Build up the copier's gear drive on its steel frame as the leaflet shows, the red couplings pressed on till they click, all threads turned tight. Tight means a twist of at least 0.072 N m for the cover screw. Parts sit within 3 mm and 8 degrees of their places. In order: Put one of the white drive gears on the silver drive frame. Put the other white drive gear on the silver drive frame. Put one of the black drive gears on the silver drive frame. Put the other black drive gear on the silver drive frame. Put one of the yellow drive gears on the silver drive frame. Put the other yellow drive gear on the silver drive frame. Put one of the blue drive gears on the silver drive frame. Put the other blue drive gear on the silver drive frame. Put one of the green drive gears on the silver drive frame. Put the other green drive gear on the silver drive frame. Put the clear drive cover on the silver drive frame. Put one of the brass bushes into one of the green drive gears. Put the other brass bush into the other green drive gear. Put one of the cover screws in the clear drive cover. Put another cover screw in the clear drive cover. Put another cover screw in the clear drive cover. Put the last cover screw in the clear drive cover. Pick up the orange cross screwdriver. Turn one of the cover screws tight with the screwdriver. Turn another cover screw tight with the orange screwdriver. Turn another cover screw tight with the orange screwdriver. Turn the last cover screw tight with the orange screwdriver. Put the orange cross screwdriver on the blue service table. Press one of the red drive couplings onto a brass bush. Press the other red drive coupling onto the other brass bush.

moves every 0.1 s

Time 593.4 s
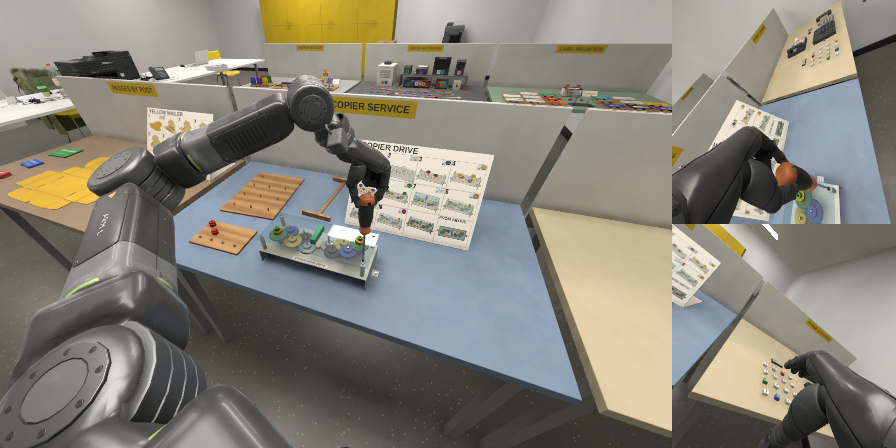C540 R636594247524591535551458575096t515488623i521606624m504606625r487607622l472604602e591586141 L510576360500600500406500467012t516474624i516439625m507455562r489457556l478458551e415552339 E537538

Re501500500 L498500500500446500500e508488503
L499501500500445500500
L499502501499442500500
L499502501499447500500
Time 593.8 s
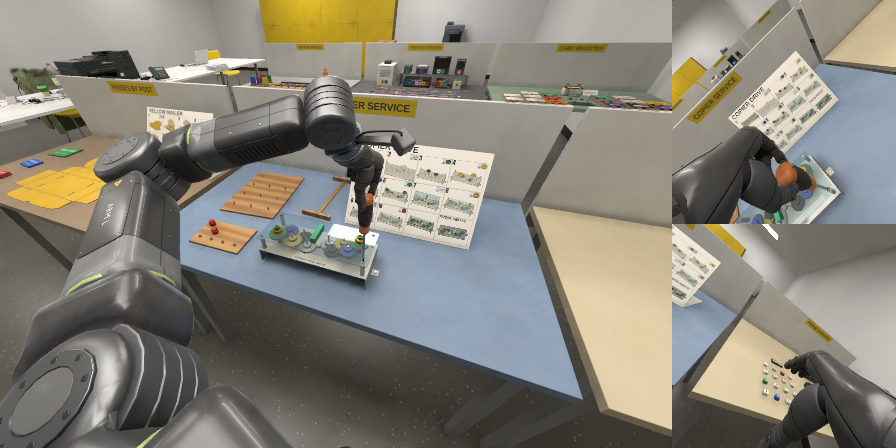C540 R636593246524591535551458575096t515488623i521606624m504606625r487607622l472604602e591586141 L509576360501600500456500410012t516474624i516439625m507455562r489457556l478458551e421546342 E537538

L500502501500486501500
L501502501500530501500e480504492
L499501501499553501500
L499501501499557500500
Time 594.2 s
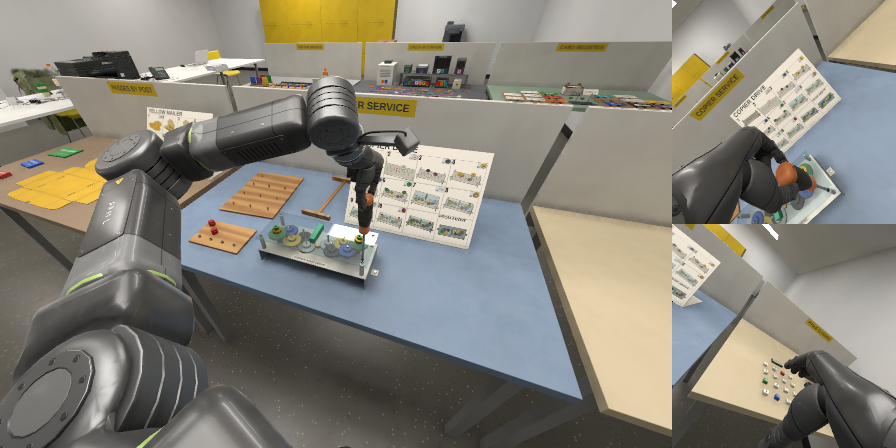C540 R636593246524591535551458575096t515488623i521606624m504606625r487607622l472604602e590586141 L509576360499600500442500419012t516474624i516439625m507455562r489457556l478458551e418547340 E537538

L501501501499556499500
L503501500500554499500t499490498
L503501500500554499500
L503501499499556500500
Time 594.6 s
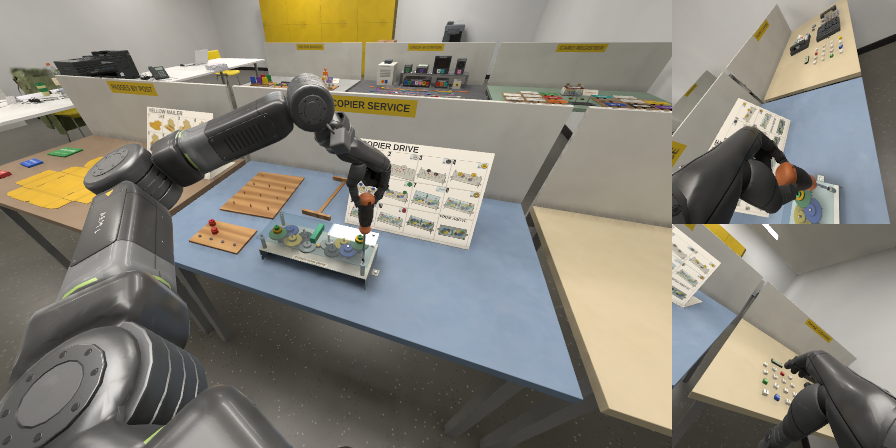C540 R636593246524591535551458575096t515488623i521606624m504606625r487607622l472604602e591586141 L510576360499600501402500482012t515474624i516439625m507455562r489457556l478458551e415551339 E537538

L502500499499552500500e521504510
L502499500499531499500
L501497501499509499500
L499497500499492500500
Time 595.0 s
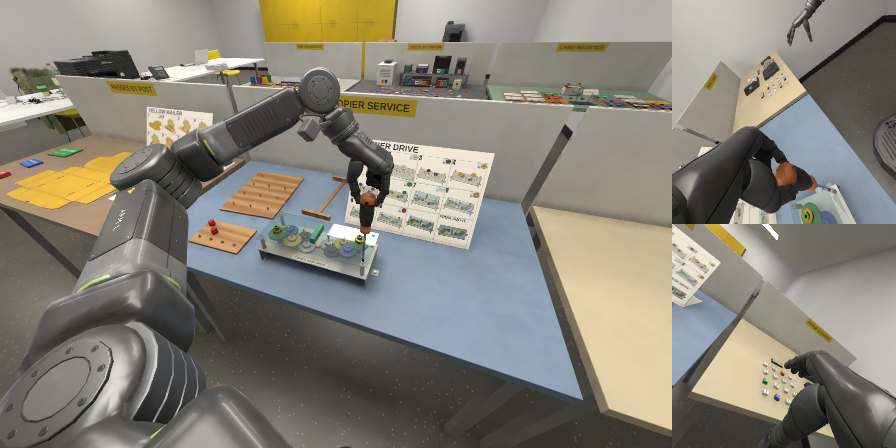C540 R636593246524591535551458575096t515488623i521606624m504606625r487607622l472604602e590586140 L511576359500600500404500527012t515474624i516439625m507455562r489457556l478458551e421552342 E537538

L498497500500483500500
L499499501500473500500t502490498
L499500501500464500500
L498500501500456500500
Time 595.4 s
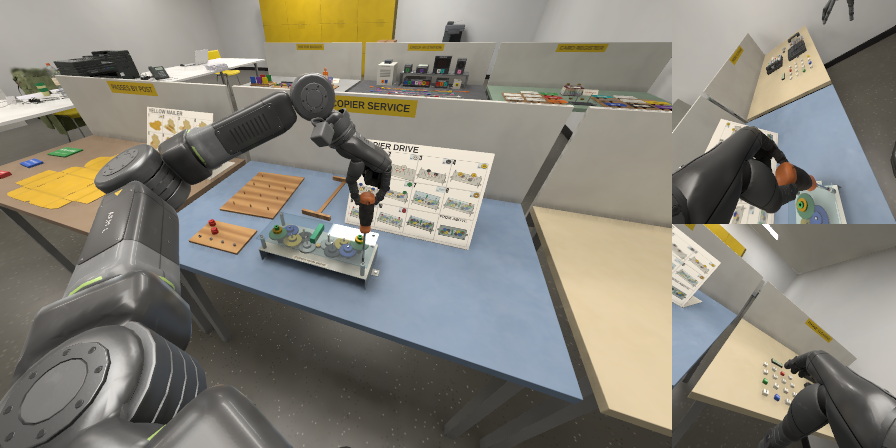C540 R636593246524591535551458575096t515488623i521606624m504606625r487607622l472604602e591586140 L510576360500600500400500492012t515474624i516439625m507455562r489457556l478458551e416551340 E537538

L498500501500451500500e492492496
L498500501500448500500
L498501501500446500500
L499501501500444500500e525488510
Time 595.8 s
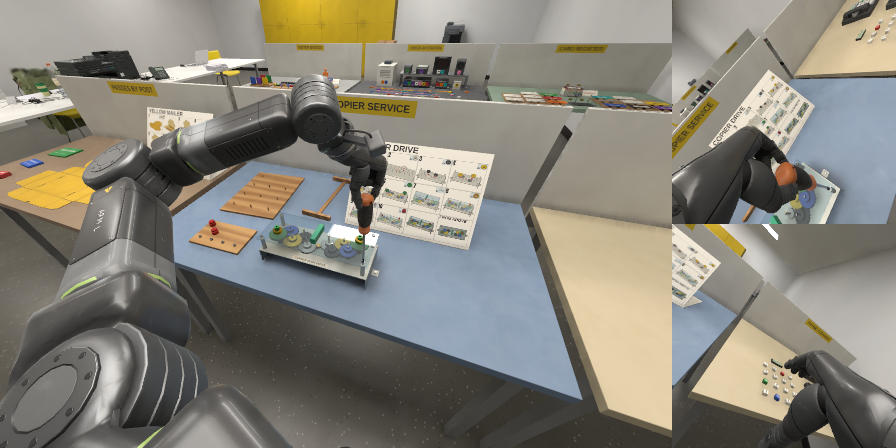C540 R636593247524591535551458575096t515488623i521606624m504606625r487607622l472604602e591586141 L509576360500600500430500428012t515474624i516439625m507455562r489457556l478458551e416548340 E537538

L499502500499441501500
L499502500500460501500
L501502501500505501500
L501502502499542501500e471509490
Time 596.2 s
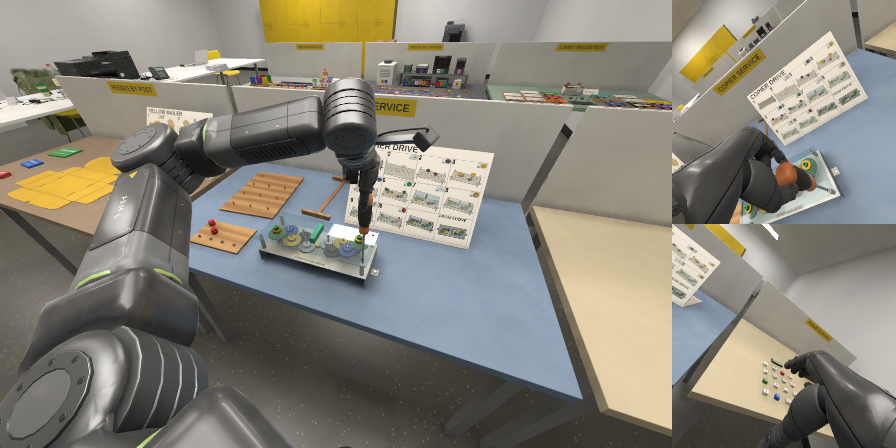C540 R635593246524591535551458575096t515488623i521606624m504606625r487607622l472604602e590586141 L509576360500600500469500405012t516474624i516439625m507455562r489457556l478458551e423545343 E537538

L499501501499556500500
L500501501500557499500
L502501500500555499500
L503501500500554500500
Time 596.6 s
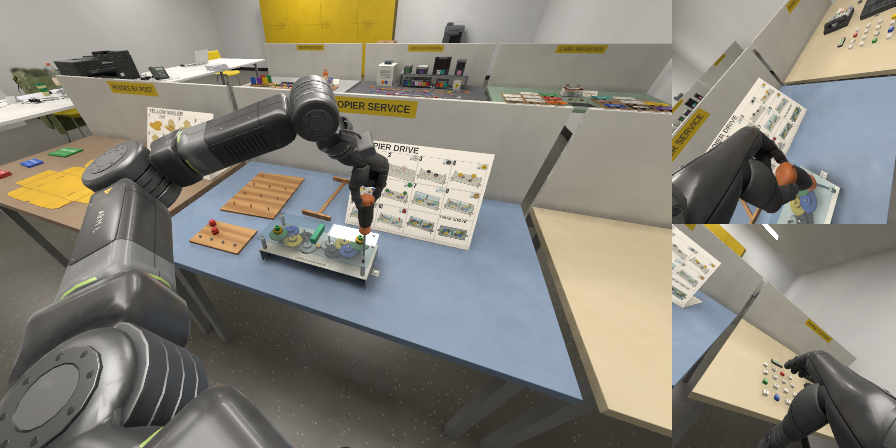C540 R636593247524590535551457575096t515488623i521606624m504606625r487607622l472604602e591586141 L510576360499600500411500454012t516474624i516439625m507455562r489457556l478458551e415550339 E537538

L503501500499555500500
L502501499499556499500e520504510
L502501499499545499500
L501501500499525499500
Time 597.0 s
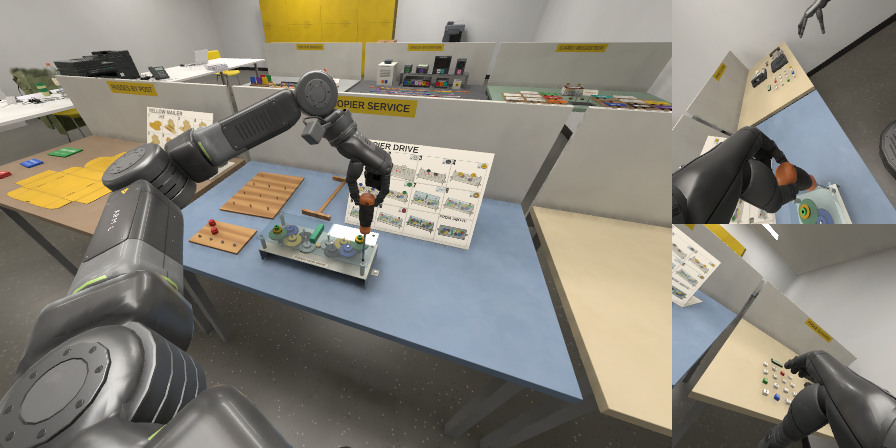C540 R636593246524591535551458575096t515488623i521606624m504606625r487607622l472604602e591586140 L511576359500600501403500523012t516474624i516439625m507455562r489457556l478458551e420552342 E537538

hold
hold
hold
L500499500500498500500
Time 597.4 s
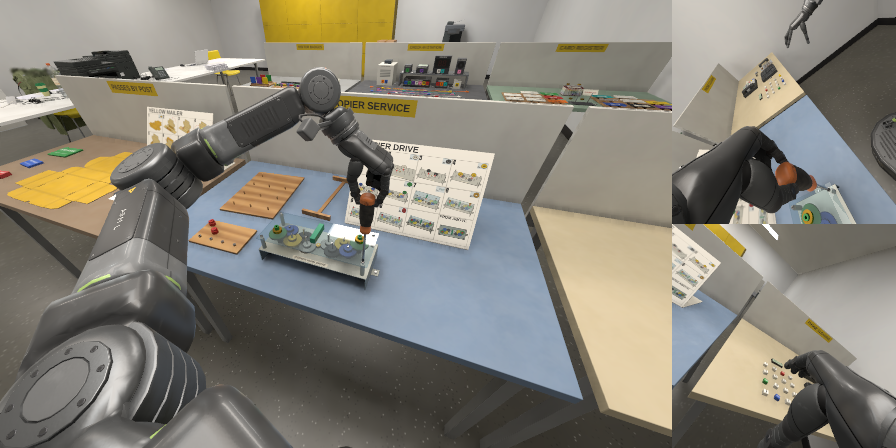C540 R636593246524591535551458575096t515488623i521606624m504606625r487607622l472604602e591586141 L511576359500600500405500530012t516474624i516439625m507455562r489457556l478458551e421552342 E537538

L500497501500495500500
L500497501500490500500
L499497501500485500500
L499499501500475500500
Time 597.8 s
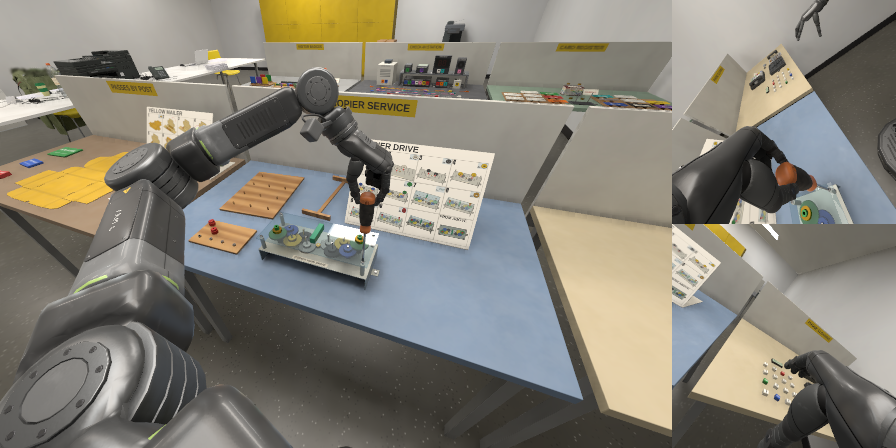C540 R636593246524591535551458575096t515488623i521606624m504606625r487607622l472604602e591586140 L511575359500600500401500517012t516474624i516439625m507455562r489457556l478458551e419551341 E537538

L499499501500465500500
L498500501500457500500e485493493
L498500501500451500500
L498500501500447500500
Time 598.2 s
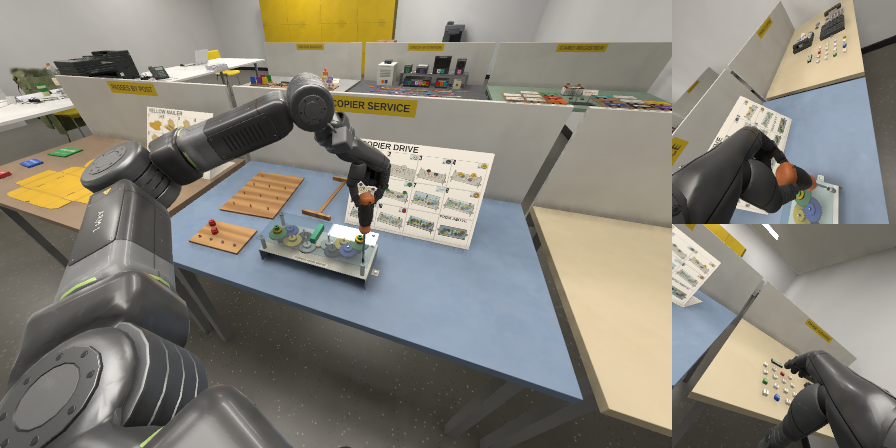C540 R636593246524591535551458575096t515488623i521606624m504606625r487607622l472604602e591586141 L510576360499600500408499461012t516474624i516439625m507455562r489457556l478458551e414549339 E537538

L498501501500445500500
L498501501500444500500e523487509
L499502500500441500500
L499502500500457500500
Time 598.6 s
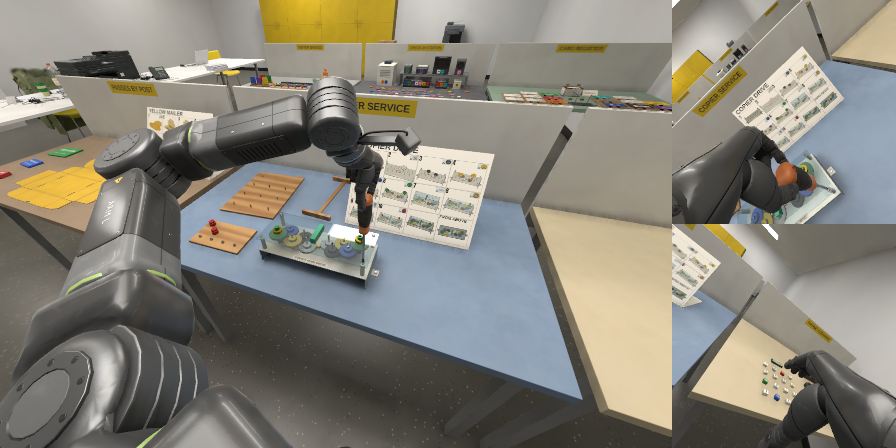C540 R636593246524591535551458575096t515488623i521606624m504606625r487607622l472604602e591586141 L509576360501600500463500407012t516474624i516439625m507455562r489457556l478458551e422545342 E537538

L501502501500501501500
L501501502499539501500
L500501502499555501500e467511487
L500501501500556500500
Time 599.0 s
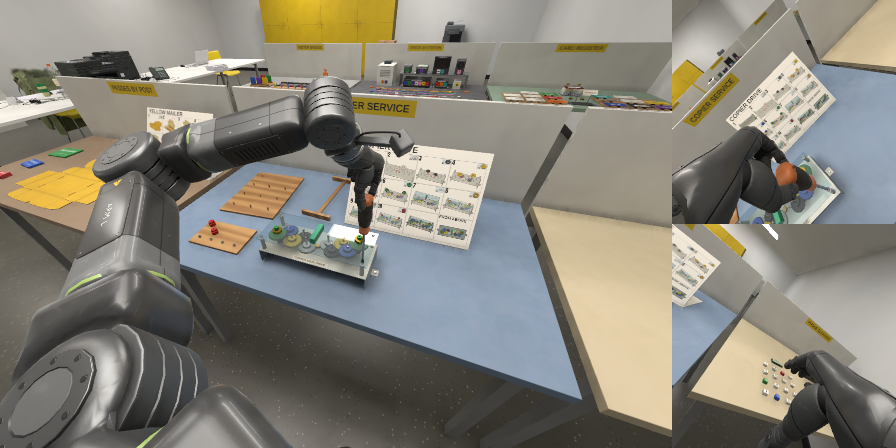C540 R636593246524591535551458575096t515488623i521606624m504606625r487607622l472604602e591586141 L509576360499600500437499422012t516474624i516439625m507455562r489457556l478458551e417547340 E537538

L502501500500556499500
L503501500499555499500
L503501500499555499500
L502501499499556499500
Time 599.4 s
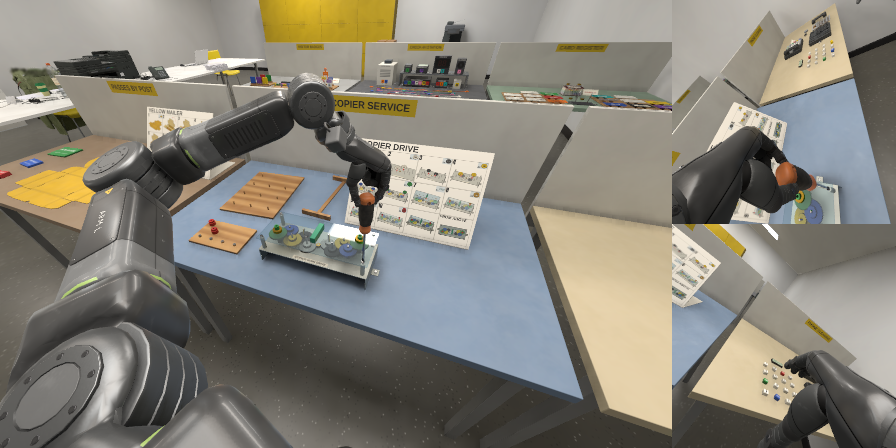C540 R636593246524591535551458575096t515488623i521606624m504606625r487607622l472604602e591586141 L510576360499600500401499488012t516474624i516439625m507455562r489457556l478458551e415550339 E537538

L502500499500545499500e519503509
L501498500
L500497500500503500500
L499497500499491500500
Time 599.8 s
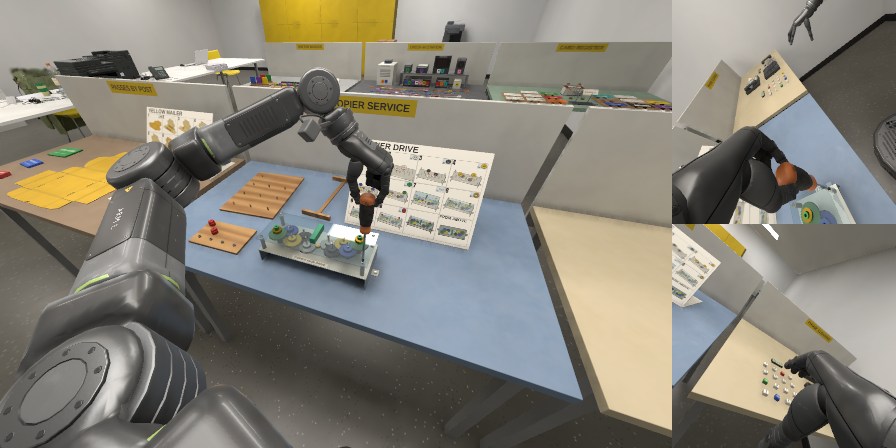C540 R636593246524591535551458575096t515488623i521606624m504606625r487607622l472604602e590586140 L511576359500600501403500526012t516474624i516439625m507455562r489457556l478458551e420551341 E537538

L499498501499481500500
L499499501500471500500
L499500502500461500500
L498500501500453500500
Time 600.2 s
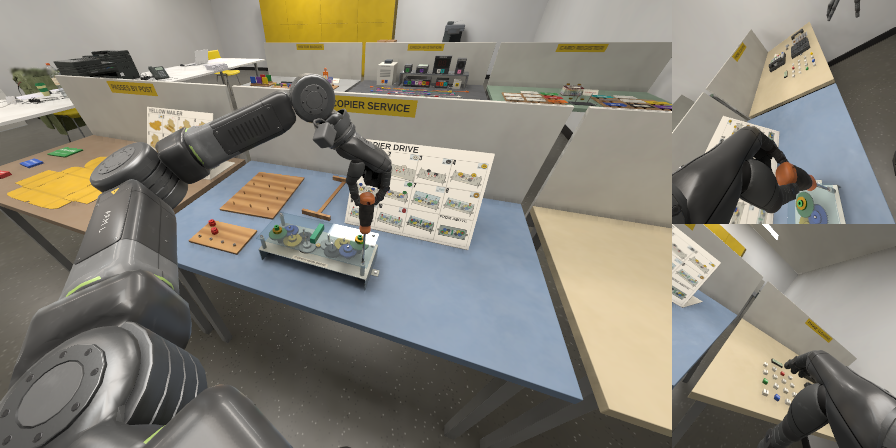C540 R636593246524591535551458575096t515488623i521606624m504606625r487607622l472604602e591586140 L510576360499600500401499488012t516474624i516439625m507455562r489457556l478458551e415550339 E537538

L498500501500449500500e494492496
L498500501500447500500
L498501501500445500500
L499501500500443500500e529486511
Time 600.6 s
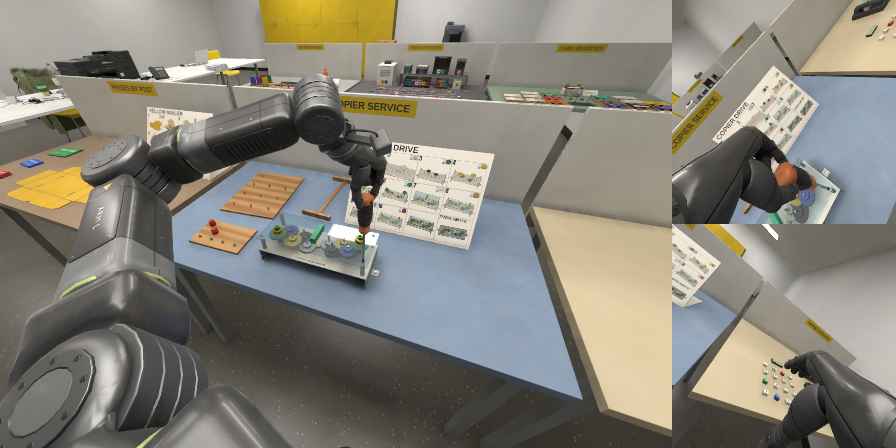C540 R636593246524591535551458575096t515488623i521606624m504606625r487607622l472604602e591586141 L509576360500600500435500424012t516474624i516439625m507455562r489457556l478458551e417547340 E537538

L499502500500442501500
L500502501500473501500
L501502501500519501500e485503495
L500501502499549501500
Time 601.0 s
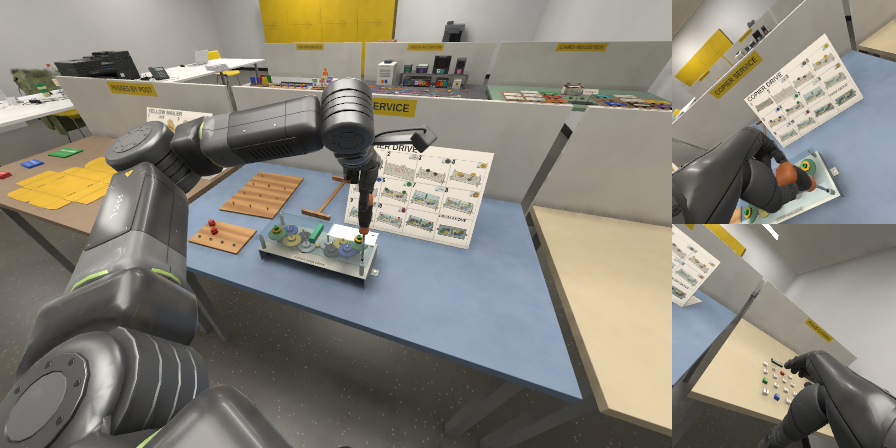C540 R635593246524591535551458575096t515488623i521606624m504606625r487607622l472604602e590586141 L509576360500600500463500407012t516474624i516439625m507455562r489457556l478458551e421544342 E537538

L499501501499556500500
L501501501499556499500
L503501500500555499500
L503501500500555499500
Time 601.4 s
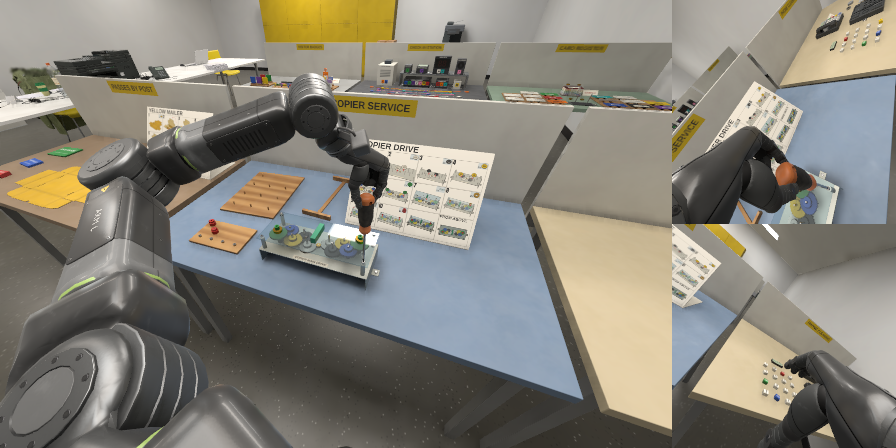C540 R636593246524591535551457575096t515488623i521606624m504606625r487607622l472604602e591586141 L510576360499600500409500459012t516474624i516439625m507455562r489457556l478458551e414549339 E537538

L502501499499554500500
L502501499499554500500e520503510
L502499499499538499500
L501497500499515499500
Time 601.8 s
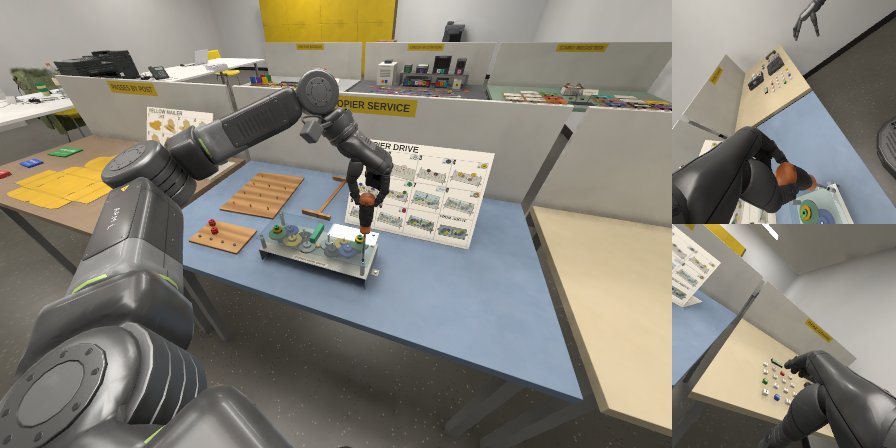C540 R636593246524591535551458575096t515488623i521606624m504606625r487607622l472604602e591586140 L510576359500600501403500525012t516474624i516439625m507455562r489457556l478458551e420550341 E537538

L500497500499496499500
L500497500500486500500
L499498501500477500500
L499499502500467500500
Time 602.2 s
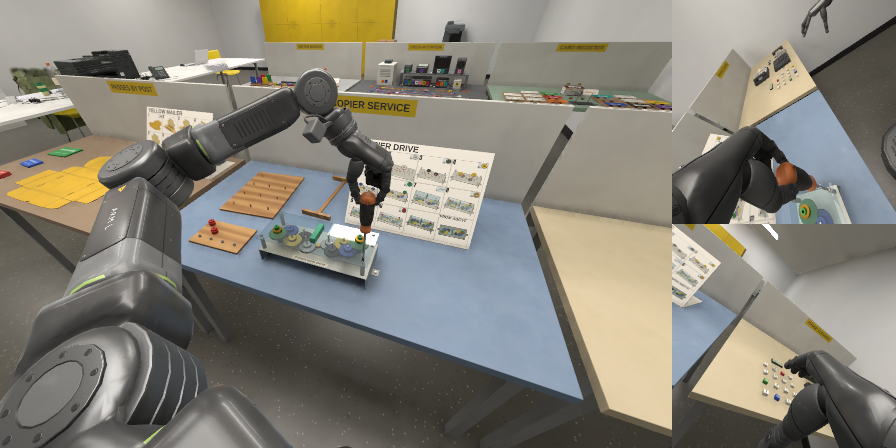C540 R636593246524591535551458575096t515488623i521606624m504606625r487607622l472604602e591586140 L511575359500600500400500510012t516474624i516439625m507455562r489457556l478458551e418550340 E537538

L498500502500458500500
L498501501500451500500
L498500500500448500500e499490498
L498500500500447500500
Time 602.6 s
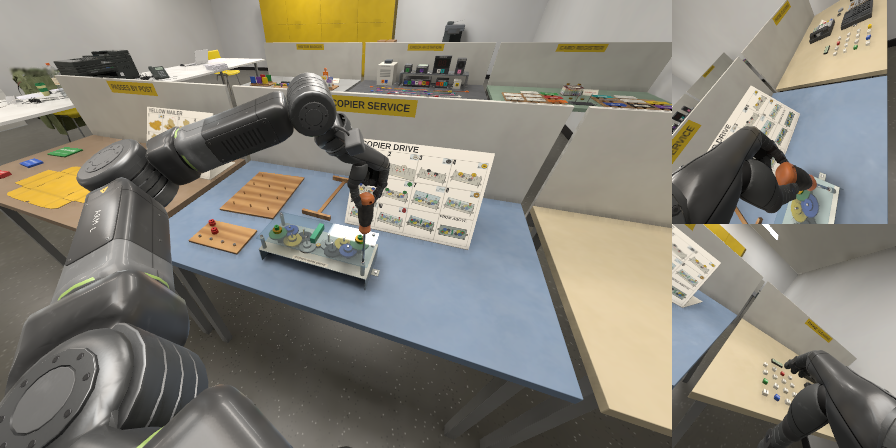C540 R636593246524591535551458575096t515488623i521606624m504606625r487607622l472604602e591586141 L510576360500600500415500448012t516474624i516439625m507455562r489457556l478458551e414548338 E537538

L499501501500445500500
L499502501499442500500
L499502501500450500500e533484511
L500502501500491501500
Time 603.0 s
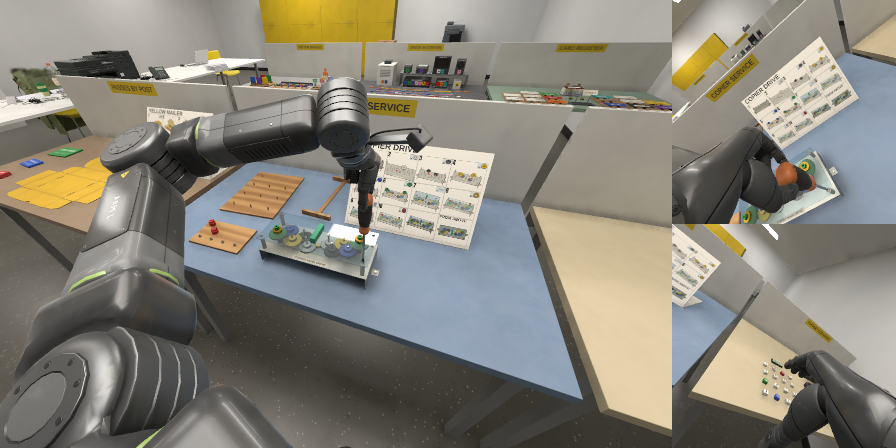C540 R636593246524591535551458575096t515488623i521606624m504606625r487607622l472604602e591586141 L509576360501600500474500403012t516474624i516439625m507455562r489457556l478458551e424543342 E537538

L501501501500533501500
L500501501499554501500
L500501501499557500500
L501501501499555499500
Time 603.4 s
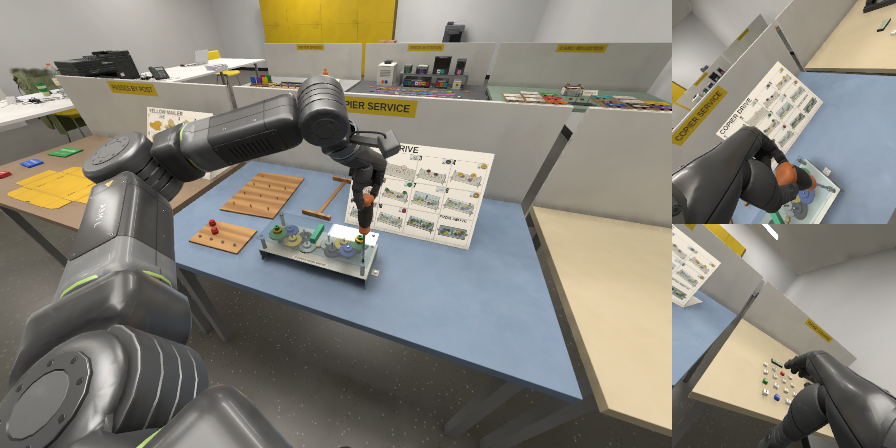C540 R636593246524591535551458575096t515488623i521606624m504606625r487607622l472604602e591586141 L510576360499600500425499433012t516474624i516439625m507455562r489457556l478458551e416547339 E537538

L502501500500554499500e493509498
Re500503501 L503501500500554499500
L503501500499555499500e515504508
L502501499499550499500
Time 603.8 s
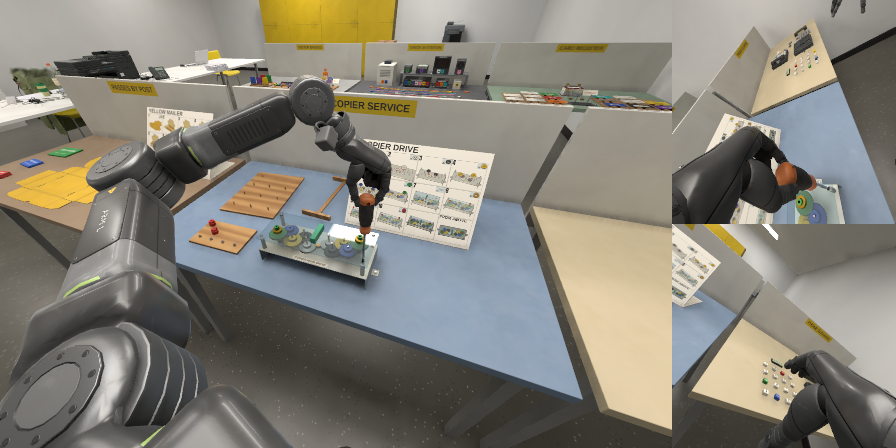C540 R636593246524591535551458575096t515488623i521606624m504606625r487607622l472604602e591586141 L510576360499600500400499502012t516474624i516439625m507455562r489457556l478458551e417550340 E537538

L501500499499532499500
hold
L500500500500502500500
hold
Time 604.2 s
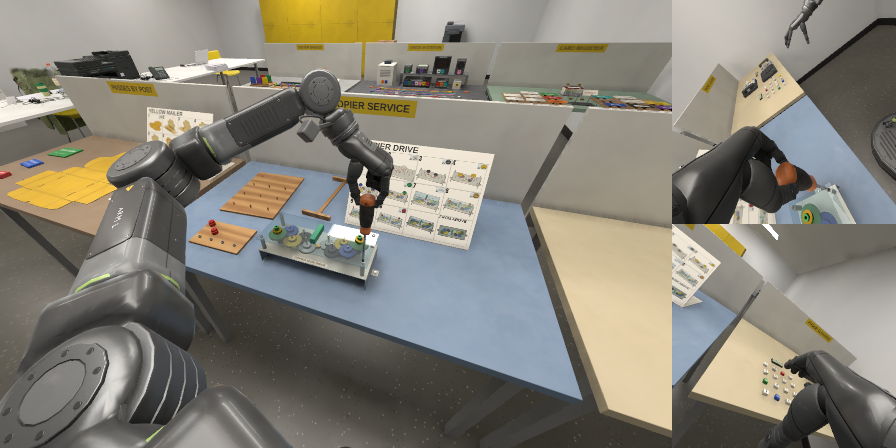C540 R636593246524591535551458575096t515488623i521606624m504606625r487607622l472604602e590586141 L511576359500600500405500530012t516474624i516439625m507455562r489457556l478458551e421551342 E537538

hold
L500499501500499500500
L500498501500497500500
L499497501500492500500
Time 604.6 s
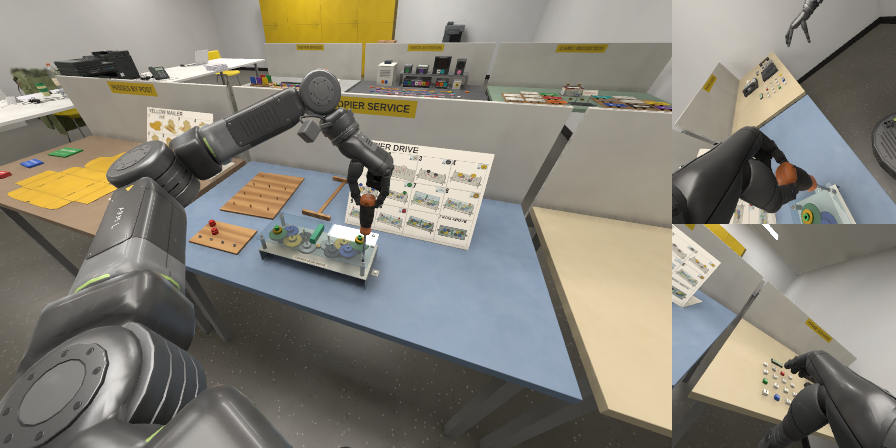C540 R636593246524591535551458575096t515488623i521606624m504606625r487607622l472604602e590586141 L511576359500600500404500528012t516474624i516439625m507455562r489457556l478458551e420551342 E537538

L499497501500487500500
L499498501500479500500
L499499501500469500500
L498500501500459500500
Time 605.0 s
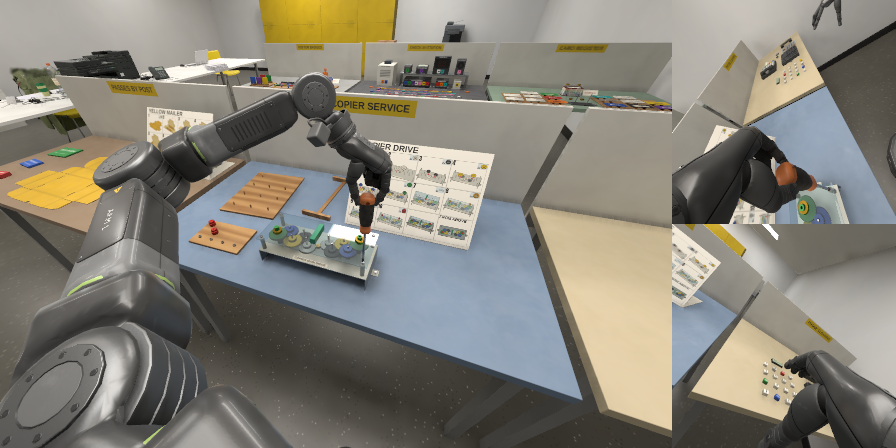C540 R636593246524591535551458575096t515488623i521606624m504606625r487607622l472604602e591586141 L510576360500600500400500499012t516474624i516439625m507455562r489457556l478458551e416550340 E537538

L498500501500453500500e489493493
L498500501500449500500
L498500501500446500500
L499501501500444500500
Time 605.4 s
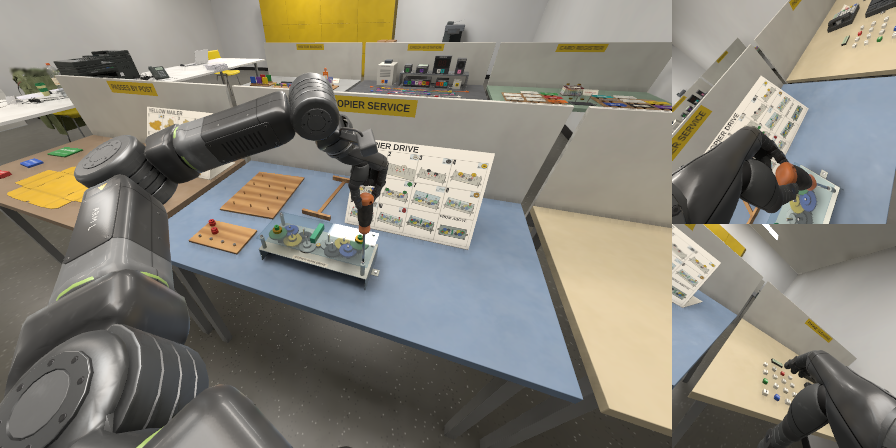C540 R636593246524591535551458575096t515488623i521606624m504606625r487607622l472604602e591586141 L509576360500600500424500435012t516474624i516439625m507455562r489457556l478458551e415547339 E537538

L499502501500442500500e531482511
L498502500500445500500
L499502501500482501500
L502502501499527501500
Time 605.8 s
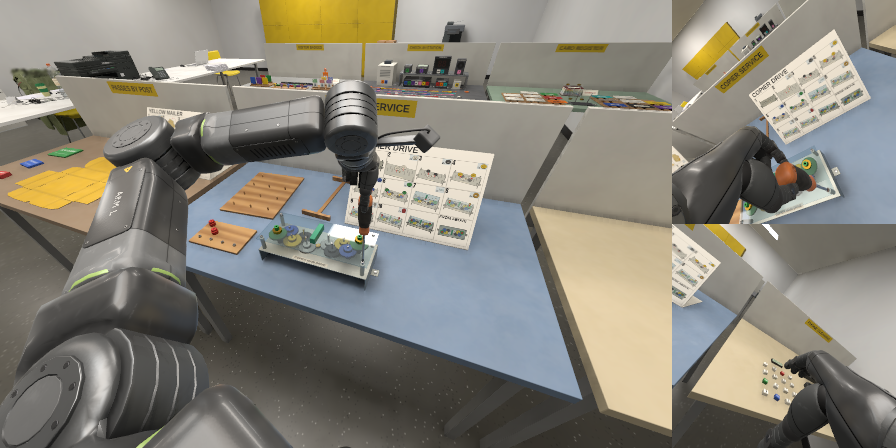C540 R636593246524591535551458575096t515488623i521606624m504606625r487607622l472604602e590586141 L509576360500600501475501403012t516474624i516439625m507455562r489457556l478458551e424542342 E537538

L500501502499552501500
L499501501499557500500
L501501501500556499500e481509491
L503501500500554499500
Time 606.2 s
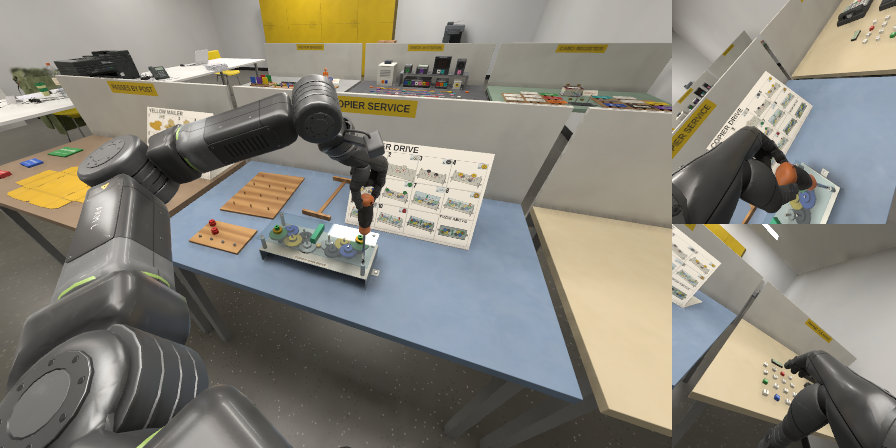C540 R636593246524591535551458575096t515488623i521606624m504606625r487607622l472604602e591586141 L510576360499600500416500446012t516474624i516439625m507455562r489457556l478458551e414547338 E537538

L503501499499554499500
L503501499499555500500e516513509
L502501499499552499500
L502499500499534499500
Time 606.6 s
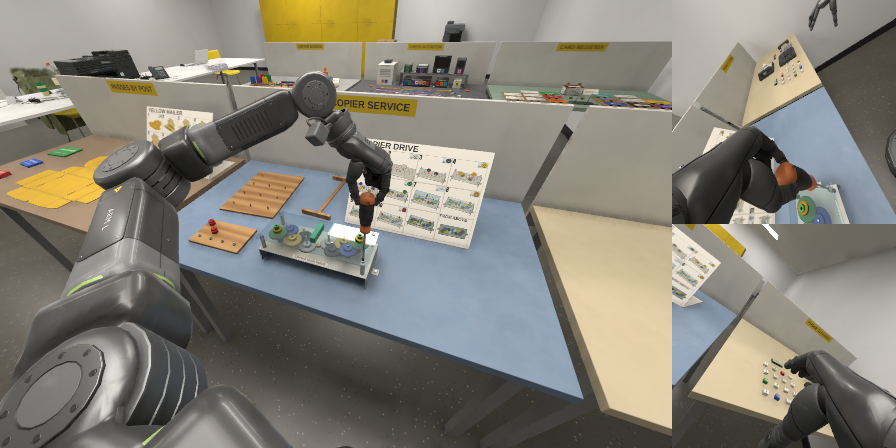C540 R636592246524591535551458575096t515488623i521606624m504606625r487607622l472604602e591586141 L510576359500600501401500517012t516474624i516439625m507455562r489457556l478458551e418550341 E537538

L501497500499511500500
L500497500500494500500
L499497500500485500500
L498499500500475500500
